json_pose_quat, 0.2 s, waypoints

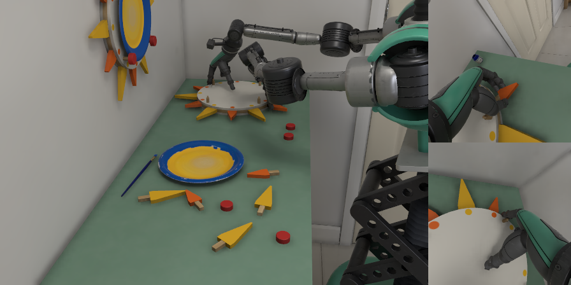R 725 -247 35, -18 7 -98, 90 -39 -19, 96, tips 15 -12 123, 25 115 120, 7 114 124, -10 40 66, -21 39 60. L 498 -190 22, -2 0 -100, 28 96 0, 22, tips 17 -29 124, 26 -66 125, 7 -67 125, -10 -43 56, -22 -41 51. Base. Camera 18 1131 603, 42 -78 -46, -89 -46 -3
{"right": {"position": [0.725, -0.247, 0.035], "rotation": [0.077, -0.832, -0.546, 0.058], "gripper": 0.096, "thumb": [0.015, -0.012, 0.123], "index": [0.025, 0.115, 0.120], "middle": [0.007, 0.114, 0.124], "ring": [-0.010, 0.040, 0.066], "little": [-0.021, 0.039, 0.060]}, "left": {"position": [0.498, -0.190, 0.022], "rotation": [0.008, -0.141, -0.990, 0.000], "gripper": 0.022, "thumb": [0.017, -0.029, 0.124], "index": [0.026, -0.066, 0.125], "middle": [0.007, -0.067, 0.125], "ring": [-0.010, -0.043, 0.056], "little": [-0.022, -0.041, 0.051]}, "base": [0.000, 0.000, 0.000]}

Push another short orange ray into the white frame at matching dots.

{"right": {"position": [0.722, -0.245, 0.034], "rotation": [0.080, -0.833, -0.545, 0.061], "gripper": 0.095, "index": [0.023, 0.099, 0.126], "middle": [0.006, 0.101, 0.126], "ring": [-0.010, 0.040, 0.065]}, "left": {"position": [0.503, -0.190, 0.021], "rotation": [0.004, -0.140, -0.990, -0.001], "gripper": 0.007, "thumb": [0.021, -0.070, 0.104], "index": [0.021, -0.044, 0.117], "middle": [0.006, -0.045, 0.116], "little": [-0.021, -0.041, 0.051]}}
